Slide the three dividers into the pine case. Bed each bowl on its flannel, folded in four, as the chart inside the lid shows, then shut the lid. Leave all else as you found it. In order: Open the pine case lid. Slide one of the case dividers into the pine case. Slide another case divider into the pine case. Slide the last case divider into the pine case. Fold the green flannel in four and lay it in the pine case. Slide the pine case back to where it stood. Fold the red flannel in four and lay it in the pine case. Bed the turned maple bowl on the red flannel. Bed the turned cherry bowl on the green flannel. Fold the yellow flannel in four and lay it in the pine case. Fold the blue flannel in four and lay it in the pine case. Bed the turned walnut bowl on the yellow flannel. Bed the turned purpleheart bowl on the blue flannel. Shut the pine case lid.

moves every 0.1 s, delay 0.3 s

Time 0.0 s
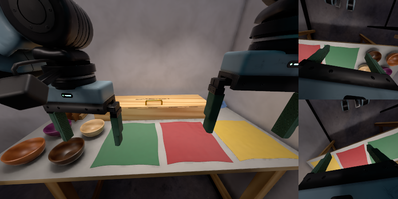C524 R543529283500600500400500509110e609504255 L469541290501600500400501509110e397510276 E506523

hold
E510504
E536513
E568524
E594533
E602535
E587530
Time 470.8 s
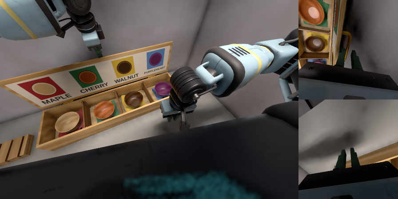C556 R525599293500600500402500479015e599533311 L441563358488595528461469587018e403517280 E488555

hold
L500502500
L500504499
L500506500
L499507502
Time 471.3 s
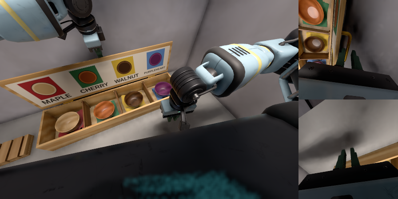C556 R525599293500600500402500479015e599533311 L441564358488595528461469587018e403517280 E488555

L499509502e501501501
L499509502
L500506502
L500505501500500500495
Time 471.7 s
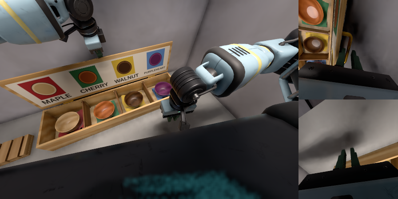C556 R525599293500600500402500479015e599533311 L441566358488595528461469587018e403518280 E488555

hold
L500501500
L500500500500500500487
L500500499
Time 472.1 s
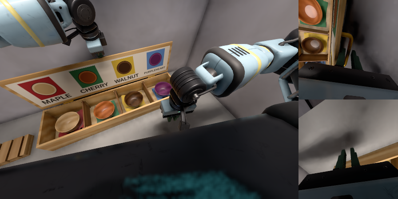C556 R525599293500600500402500479015e599533311 L440569359488595528461469587015e403519281 E488555

L500500499
hold
hold
hold
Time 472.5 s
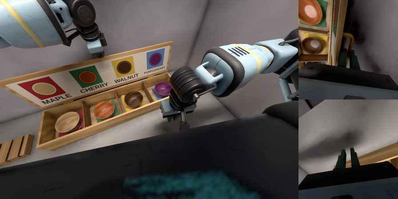C556 R525599293500600500402500479015e599533311 L441570359488595528461469587010e403519281 E488555

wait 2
L501499497
L502499493
L504498490
L505498487500500501500
L506498484
L507499481500500500500
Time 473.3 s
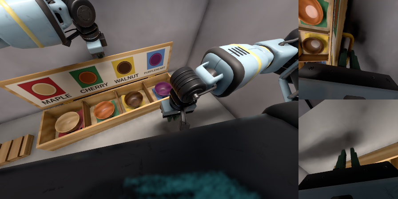C556 R525599293500600500402500479015e599533311 L441569357488595528461469587010e402519280 E488555

L508500479501500500500
L509501477501500501500e493495494
L509503475501500501500e494493494
L510504475502500501500
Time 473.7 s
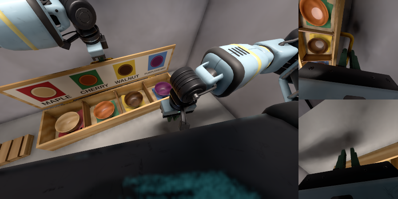C556 R525599293500600500402500479015e599533311 L444569351487595529461468586010e400518278 E488555

L509507475502500501500
L509508475502500501500
L509510475502500501500
L508512476502500502500
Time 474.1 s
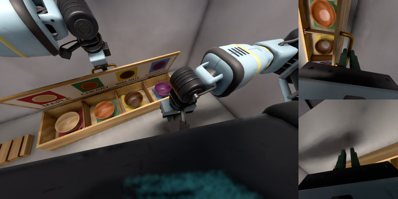C556 R525599293500600500402500479015e599533311 L449570341486593532462464585010e397515276 E488555

L508514477502500502500
L507515478502500502500
L507517479502500501500e502502502
L506518480502500501500
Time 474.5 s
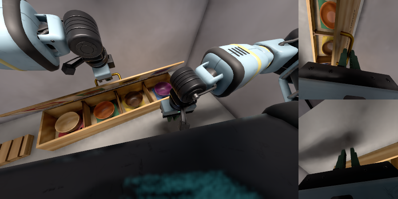C556 R525599293500600500402500479015e599533311 L454574330484592537462460584010e395516275 E488555

L505519481502500501500
L505519483501500502500
L503518486
L503518487500500501500
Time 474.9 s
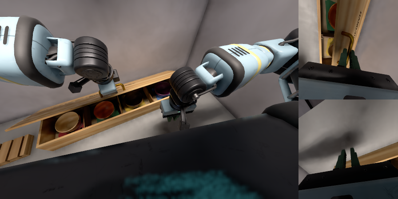C556 R525599293500600500402500479015e599533311 L458581321483590541463456582010e396517276 E488555

L502517489
L501515491
L501513493
L500510494
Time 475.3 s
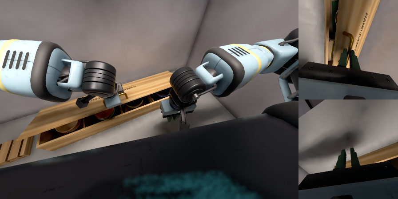C556 R525599293500600500402500479015e599533311 L461589315482589542464454581010e398521278 E488555

L499506496
hold
L498500499
hold
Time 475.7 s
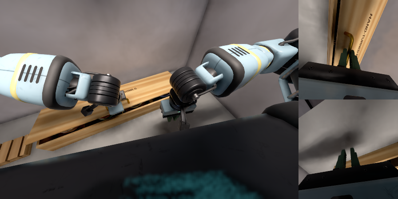C556 R525599293500600500402500479015e599533311 L462595312482589543464454581010e399525280 E488555

hold
L500502499
L501505498500500501500e506500503
L502508497e505501503
L502509497
L501509497
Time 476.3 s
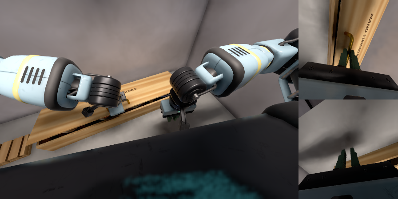C556 R525599293500600500402500479015e599533311 L462596312482589542464454581010e399526280 E488555

L501509497
L501508498
L501506499
L501505499
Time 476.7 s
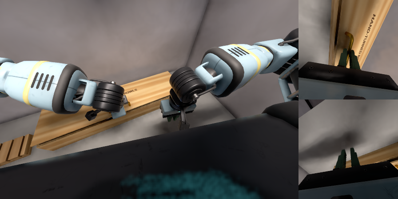C556 R525599293500600500402500479015e599533311 L463600311481588543464453581010e401527281 E488555

L501504499
L501503499
L501502500
hold
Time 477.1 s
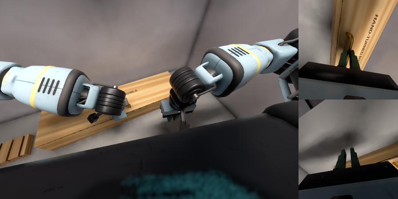C556 R525599293500600500402500479015e599533311 L463603310481588543464453581010e402529282 E488555

L501502500500500500500
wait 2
L500501500
L500500500500500500510
L500500500500500500506
L500500500500501500506
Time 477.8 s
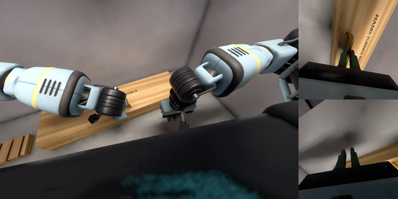C556 R525599293500600500402500479015e599533311 L463604310481588543464453580010e402530282 E488555

hold
hold
hold
L500499500
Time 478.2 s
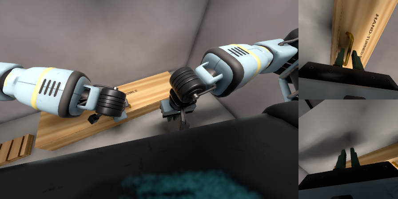C556 R525599293500600500402500479015e599533311 L463604310481588543464453581024e402530282 E488555

L501496499
L502493497500500500503
L503488494
L503484492499499500510
L501484492497499499500
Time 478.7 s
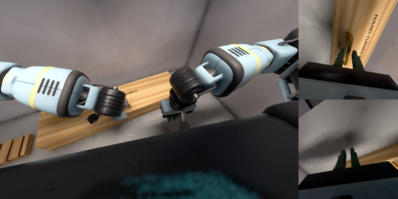C556 R525599293500600500402500479015e599533311 L463603310481588543464453581024e402529282 E488555

R500500500500500500524 L498485493493500497522
L494482490489500496500e483486488
R500500500500500500540 L491477486487500495529
R500500500500500500527 L487476482486500494500
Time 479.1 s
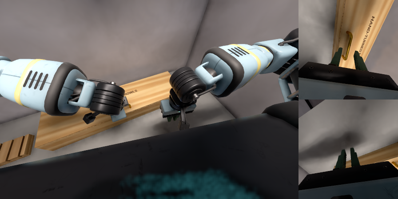C556 R525599293500600500402500479015e599533311 L464596307482590540463456582044e401526281 E488555

R500500500500500500536 L483478479485500493527
L481480478485500494500
R500500500500500500533 L481481478486500494516
L484484482488500495500
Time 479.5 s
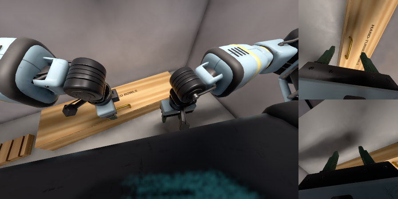C556 R525599293500600500402500479069e599533311 L460586300490597522460476589087e392521274 E488555

L489489487491500497500
R500500500 L494495493
L498499498
hold
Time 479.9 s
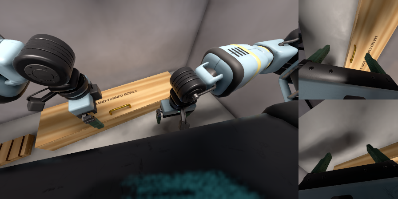C556 R525599293500600500402500479110e599533311 L452579291499600503459497591110e382520264 E488555

hold
hold
hold
hold
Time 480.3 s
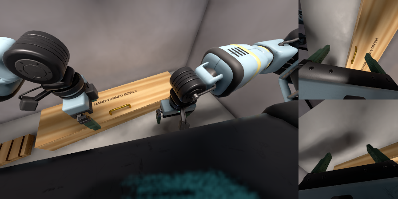C556 R525599293500600500402500479110e599533311 L451578290500600500459500591110e380520263 E488555

hold
hold
hold
hold
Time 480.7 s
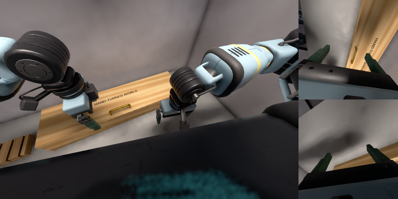C556 R525599293500600500402500479110e599533311 L451578290500600500459499591110e380520263 E488555

hold
hold
hold
hold
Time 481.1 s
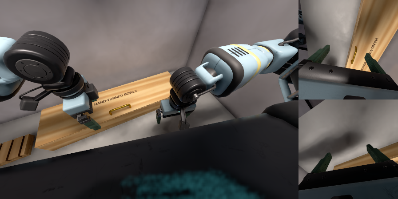C556 R525599293500600500402500479110e599533311 L451578290500600500459499591110e380520263 E488555

done
